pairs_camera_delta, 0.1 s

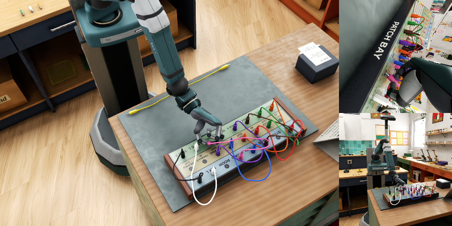R 139 115 1212, -1 100 -7, 100 1 -10, 1, tips 21 34 106, 20 55 107, 7 45 63. Base. Camera 1147, -7 -58 -81

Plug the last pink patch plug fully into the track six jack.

position x=+0 y=+0 z=+0 rotation rx=+0.0 ry=+0.0 rz=+0.1 grip=-1 thumb thumb_x=+1 thumb_y=+10 thumb_z=-5 index index_x=+1 index_y=-9 index_z=-6 middle middle_x=+0 middle_y=+0 middle_z=+0 | base forward=+0 left=+0 turn_left=+0.0
